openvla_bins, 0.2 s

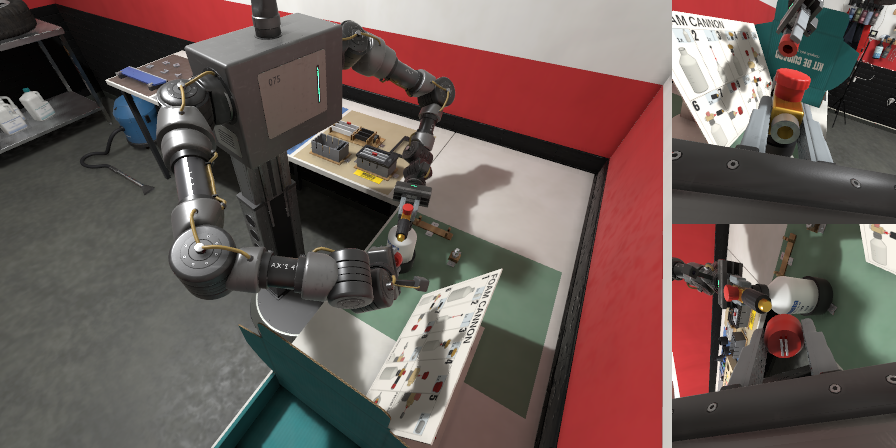R 141 89 797, 38 -17 91, 20 97 10, 37. L 207 -27 959, -31 70 -64, -95 -22 23, 26. Base. Camera 907, -1 -68 -73

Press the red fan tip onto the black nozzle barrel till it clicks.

135 131 137 130 140 77 63 127 129 127 129 128 128 0 128 128 128
